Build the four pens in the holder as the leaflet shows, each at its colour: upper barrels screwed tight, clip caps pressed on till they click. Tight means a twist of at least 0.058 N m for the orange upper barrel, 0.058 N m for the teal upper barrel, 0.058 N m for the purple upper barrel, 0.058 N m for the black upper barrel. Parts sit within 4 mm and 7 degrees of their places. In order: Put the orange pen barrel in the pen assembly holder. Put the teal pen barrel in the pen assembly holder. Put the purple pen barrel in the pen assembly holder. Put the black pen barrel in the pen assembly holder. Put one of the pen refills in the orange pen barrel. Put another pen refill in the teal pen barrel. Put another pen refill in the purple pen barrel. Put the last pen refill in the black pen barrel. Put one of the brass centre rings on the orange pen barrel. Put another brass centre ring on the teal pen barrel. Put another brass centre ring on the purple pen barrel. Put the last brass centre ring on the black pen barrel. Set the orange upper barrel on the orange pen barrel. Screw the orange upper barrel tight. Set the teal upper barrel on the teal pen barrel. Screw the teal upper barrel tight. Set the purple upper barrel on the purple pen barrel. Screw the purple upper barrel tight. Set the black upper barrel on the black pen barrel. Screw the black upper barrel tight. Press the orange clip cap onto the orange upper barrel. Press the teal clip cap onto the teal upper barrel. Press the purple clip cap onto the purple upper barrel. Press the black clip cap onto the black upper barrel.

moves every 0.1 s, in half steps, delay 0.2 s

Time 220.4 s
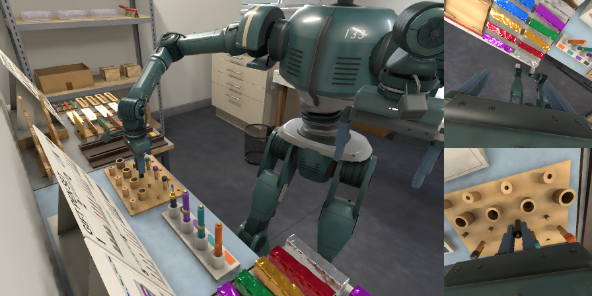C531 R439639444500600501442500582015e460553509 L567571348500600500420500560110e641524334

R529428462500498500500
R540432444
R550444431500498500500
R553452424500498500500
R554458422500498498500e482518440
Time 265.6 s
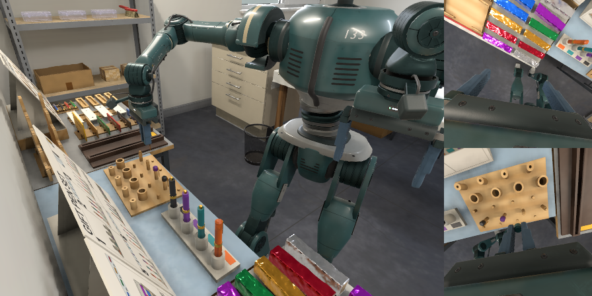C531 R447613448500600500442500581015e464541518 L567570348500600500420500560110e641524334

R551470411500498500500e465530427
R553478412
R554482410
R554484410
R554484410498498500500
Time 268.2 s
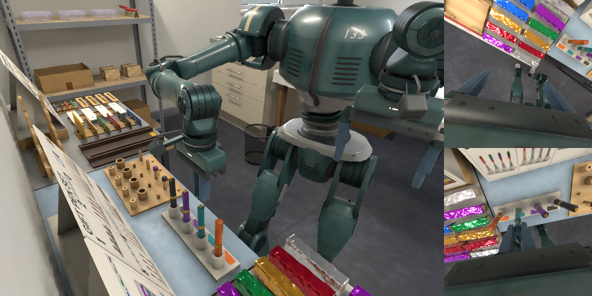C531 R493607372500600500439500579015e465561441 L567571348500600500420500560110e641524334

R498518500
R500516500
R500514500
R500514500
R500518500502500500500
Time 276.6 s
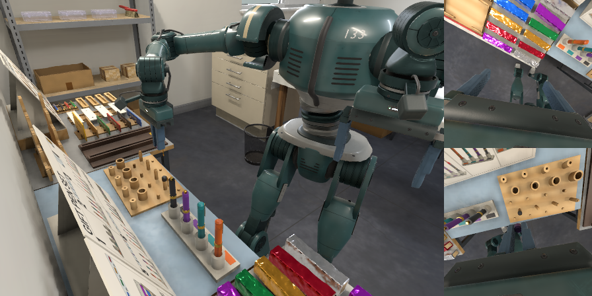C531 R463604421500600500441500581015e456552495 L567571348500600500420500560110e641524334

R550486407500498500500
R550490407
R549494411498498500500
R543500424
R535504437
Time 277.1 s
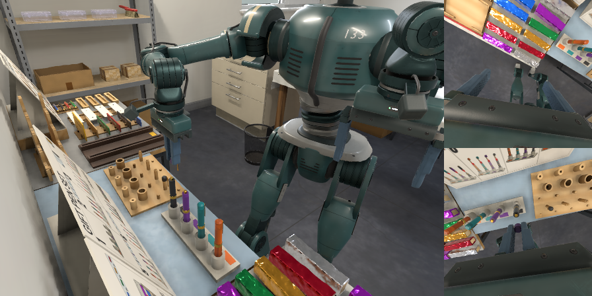C531 R477601396500600501439499580015e455557466 L567571348500600500420500560110e641524334

R523512457
R512518476
R504516490
R500508498
R500504500
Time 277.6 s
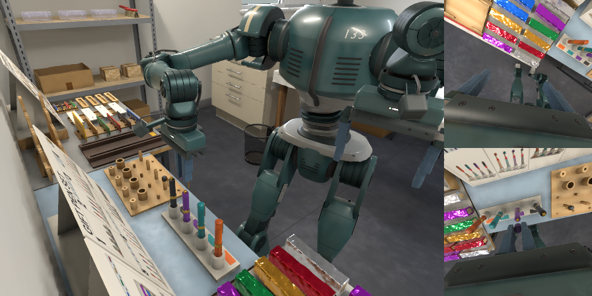C531 R483604385500600500439500579015e458559455 L567571348500600500420500560110e641524334

hold
hold
hold
R502510502
R502522502
R500526500
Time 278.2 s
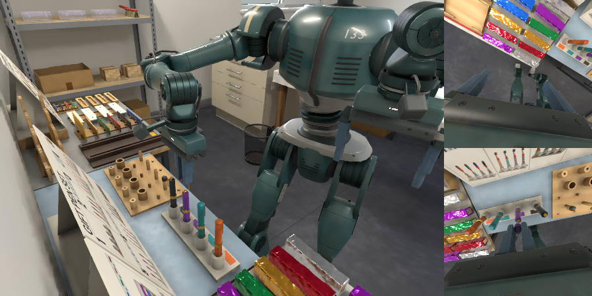C531 R483604385500600500439500579015e458560455 L567571348500600500420500560110e641524334

R498524498
R498522498
R500518500
R500516500
R500516500
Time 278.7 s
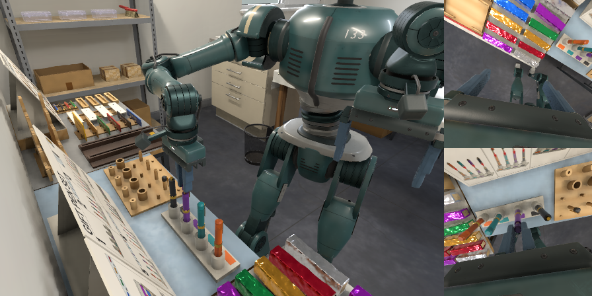C531 R483611385500600500439500579015e459562456 L567571348500600500420500560110e641524334

R500514500
R500518502
R500518502
hold
hold
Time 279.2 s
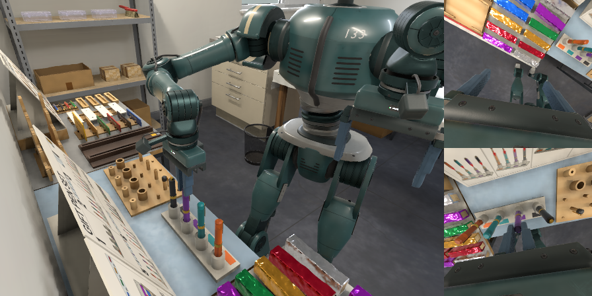C531 R483613385500600499439500579015e459563456 L567570349500600500420500560110e641524334

R500500502
R500484502
R500482500
hold
hold
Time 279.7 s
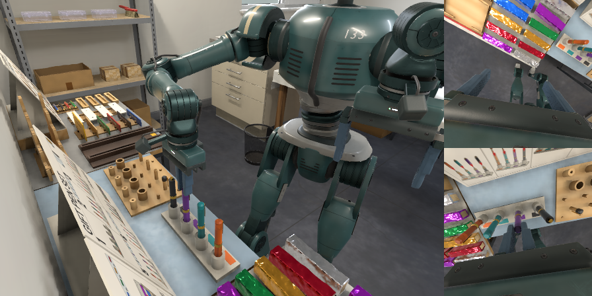C531 R483611385500600500439500579015e459562456 L567571348500600500420500560110e641524334

hold
hold
hold
R500508500
R500516500
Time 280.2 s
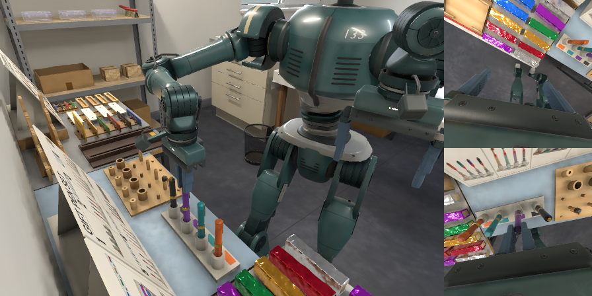C531 R483611385500600500439500579015e459562456 L567570348500600500420500560110e641524334

R500514500
hold
hold
R500500502500498500515
R500500502500498500513
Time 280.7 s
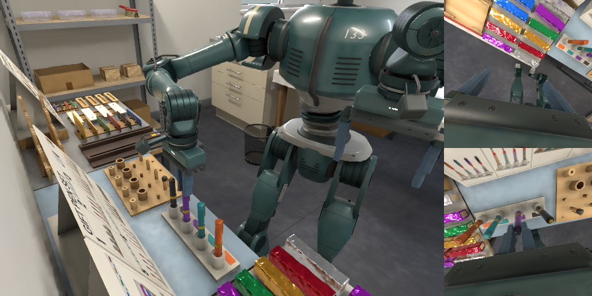C531 R483613385500600500439500579015e459563456 L567570348500600500420500560110e641524334

R500500500
hold
hold
hold
R500480500
R499460504
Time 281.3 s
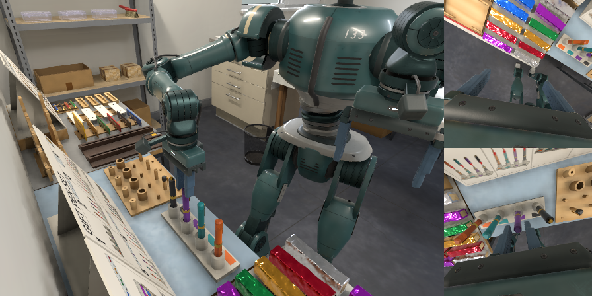C531 R483613385500600500439500579028e459563456 L567571348500600500420500560110e641524334

R488450522500502500500
R478452545
R466478567500502500500
R460512581502502500500
R460534585502502498500
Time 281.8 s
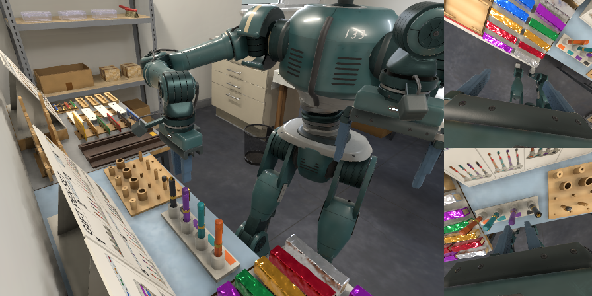C531 R479602392500600499439500579028e456558465 L567571348500600500420500560110e641524334

R460540585500504500500
R460544583
R463548577500502500500
R466554571
R469558562
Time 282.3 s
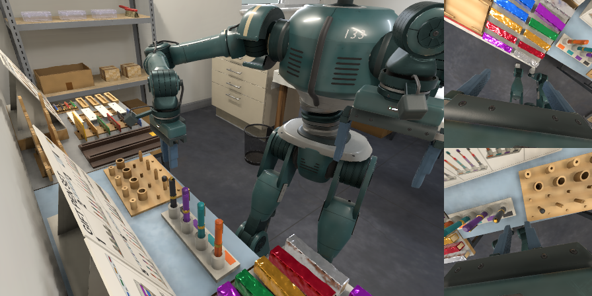C531 R468612415500600500441500581028e456556491 L567570348500600500420500560110e641524334

R476558547502502500500
R485554532
R493540515
R497530508
R498518502
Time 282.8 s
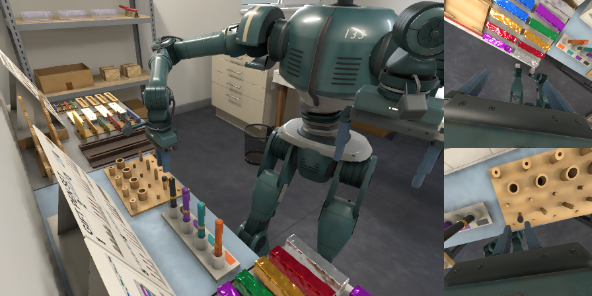C531 R462627428500600501442500582028e458556500 L567571348500600500420500560110e641524334

R500510500
hold
hold
R500500500
hold
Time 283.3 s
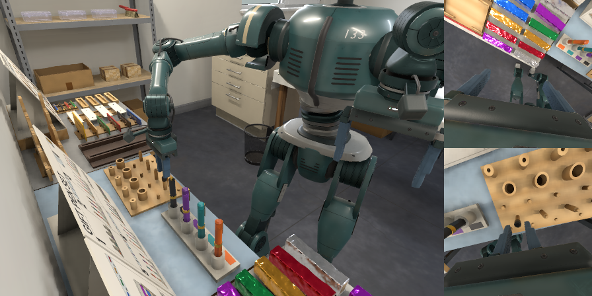C531 R461631428500600501442499582028e458557500 L567571348500600500420500560110e641524334

R500502500
R500514500
R500524500
R500524500
R500518500
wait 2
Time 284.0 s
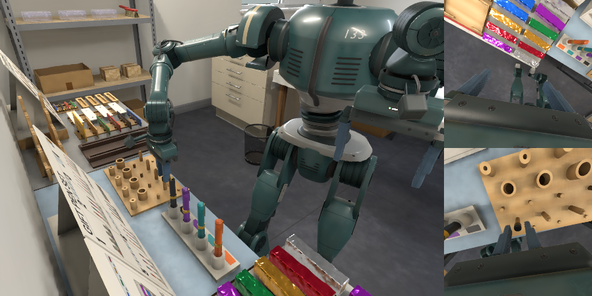C531 R461635428500600501442499582028e458559499 L567571348500600500420500560110e641524334

R500500500498500500472
hold
R500500500500500500500
hold
hold
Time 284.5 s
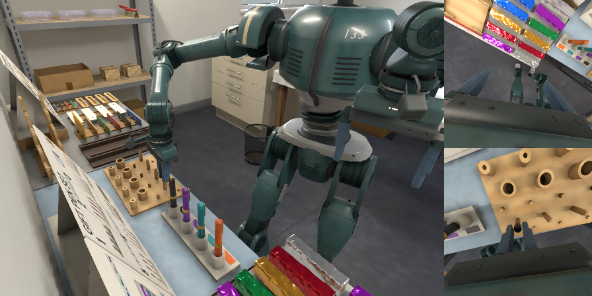C531 R461636428500600500442500582015e458559500 L567571348500600500420500560110e641524334

hold
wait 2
R500480500
R500458500
R500434498
R503418492
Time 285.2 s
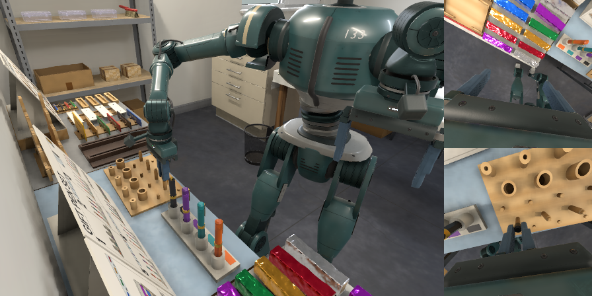C531 R461631428500600500442500582015e458557500 L567571348500600500420500560110e641524334

R510414475500498500500
R517420458500496500500
R522432439
R526444427502496498500
R527454423e486504413
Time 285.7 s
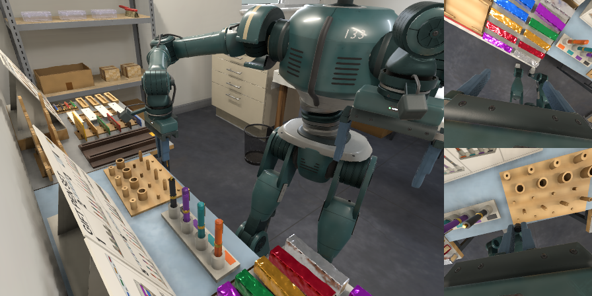C531 R465610419500600500441500581015e456555494 L567570348500600500420500560110e641524334

R527464425500498500500
R525476435498498502500
R521490445
R514504464
R507516481
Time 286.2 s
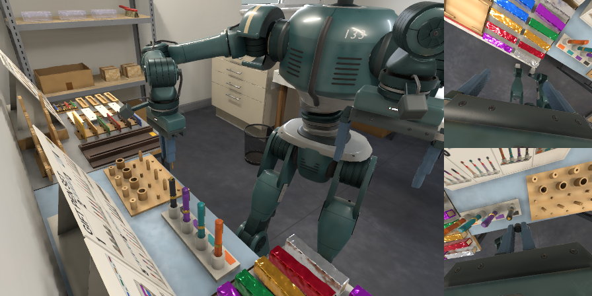C531 R472601401500600500439500579015e454556473 L567571348500600500420500560110e641524334

R503516492
R500510498
hold
hold
hold
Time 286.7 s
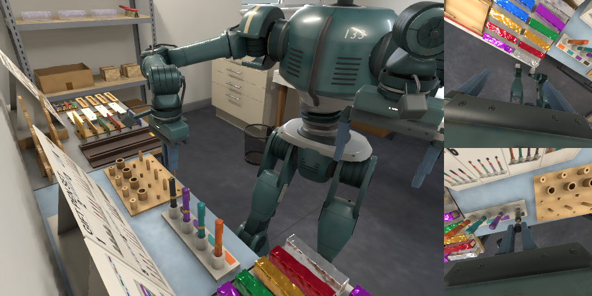C531 R473604398500600500439500579015e455557471 L567571348500600500420500560110e641524334

R502510500
R502522502502500498500
R500526500
R498526500
R498522500
R500518500
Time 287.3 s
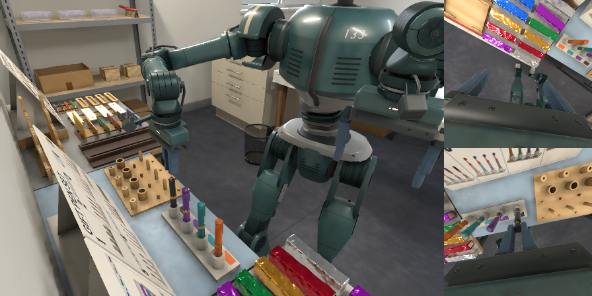C531 R473609398500600501439500579015e455559471 L567571348500600500420500560110e641524334

R500516498
R500516498
R500514500
R500516502
R500518502
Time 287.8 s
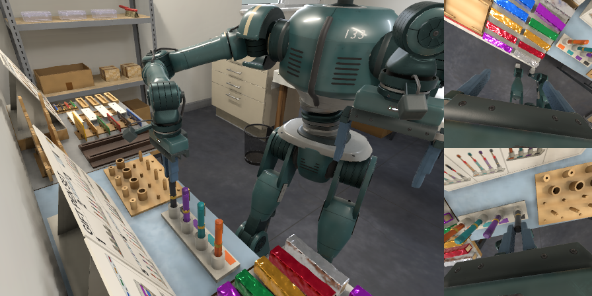C531 R473613398500600500439500579015e456561471 L567570348500600500420500560110e641524334

R500516502
hold
hold
R499500504
R499484504
R500482502500500500500
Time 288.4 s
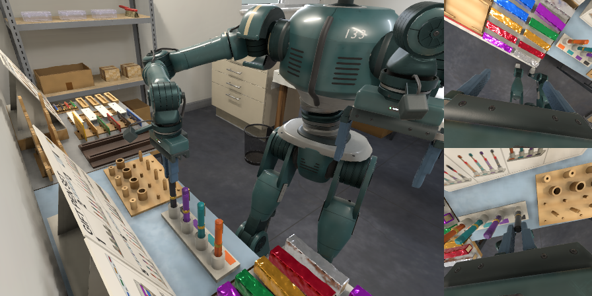C531 R473613398500600500439500579015e456561471 L567571349500600500420500560110e641524334

hold
hold
hold
hold
hold
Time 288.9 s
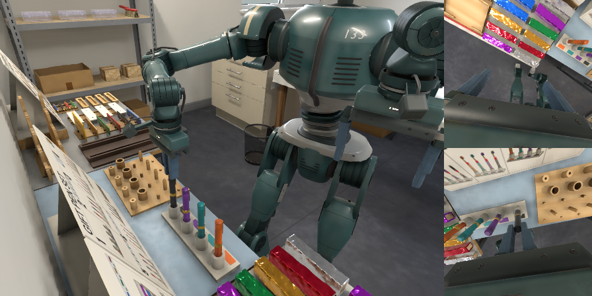C531 R473611398500600500439500579015e455560471 L567570348500600500420500560110e641524334

R500508500
R500516500
R500514500
hold
hold
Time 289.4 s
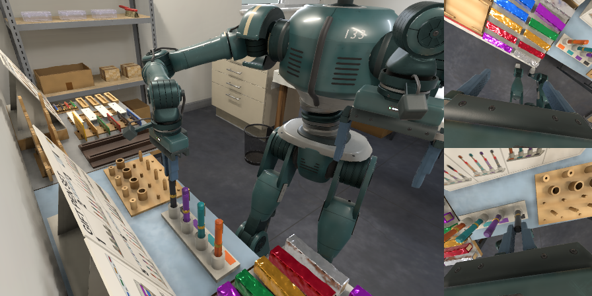C531 R473613398500600500439500579015e456561471 L567571348500600500420500560110e641524334

R500500500500500500514
R500500502500500500513
hold
R500500500
hold
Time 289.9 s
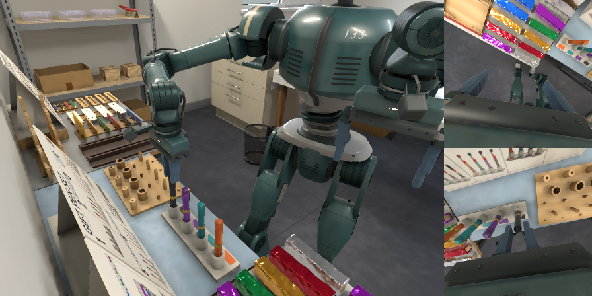C531 R473613399500600500439500579028e456561471 L567571348500600500420500560110e641524334

hold
R500480500
R502458500
R509434510
R517422521500500500540
R534430540500500500540
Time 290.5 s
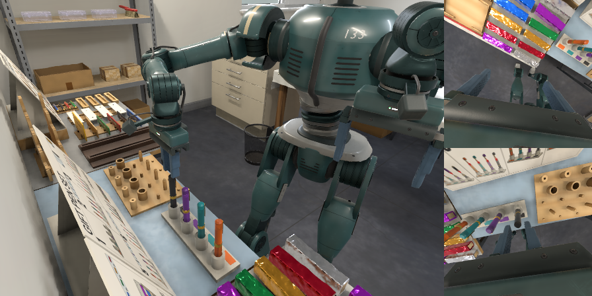C531 R474604399500600500439500579028e455558471 L567571348500600500420500560110e641524334

R549446559502500500540
R558464568502500498540
R559476571500500498540
R547484559
R534490540
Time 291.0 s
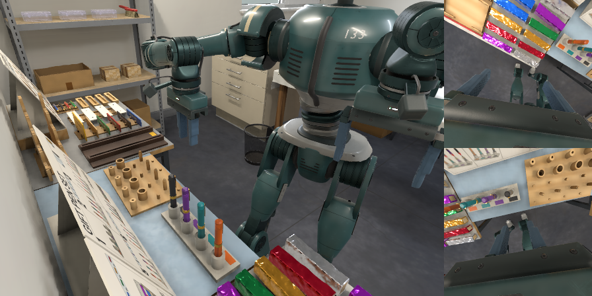C531 R486591415500600500439500579047e454552480 L567571348500600500420500560110e641524334

R519496519
R507500507
hold
hold
hold
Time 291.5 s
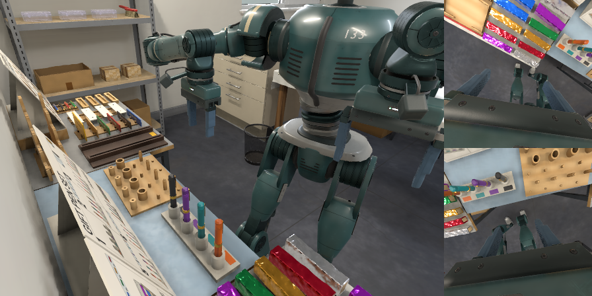C531 R491589420500600500439500579069e454552483 L567571348500600500420500560110e641524334

hold
hold
hold
hold
hold
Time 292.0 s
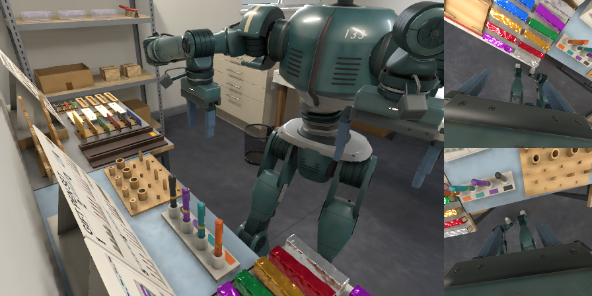C531 R491589420500600500439500579069e454552483 L567571348500600500420500560110e641524334

hold
hold
hold
hold
hold
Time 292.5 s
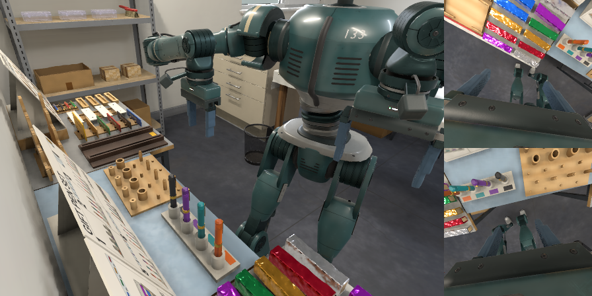C531 R491589420500600500439500579069e454552483 L567571348500600500420500560110e641524334

done
